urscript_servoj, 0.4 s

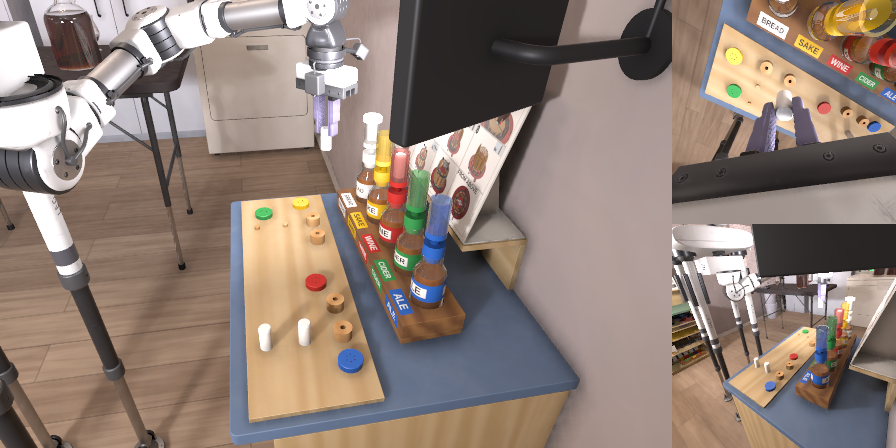R joints -77 106 77 99 72 100 103, 683 211 256, 0 0 -100, 79 -62 0, 20. Torso joints 616. Base. Camera 674 -652 606, 3 83 -56, 100 -3 1
servoj([-1.3523, 1.8514, 1.3360, 1.7204, 1.2532, 1.7480, 1.8062])
rq_move(208)
set_torso([0.616])
set_base([0.000, 0.000, 0.0000])

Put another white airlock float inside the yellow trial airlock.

servoj([-1.1127, 1.9204, 1.3683, 1.3621, 1.2592, 1.8248, 1.9009])
rq_move(214)
set_base([0.000, 0.000, 0.0002])
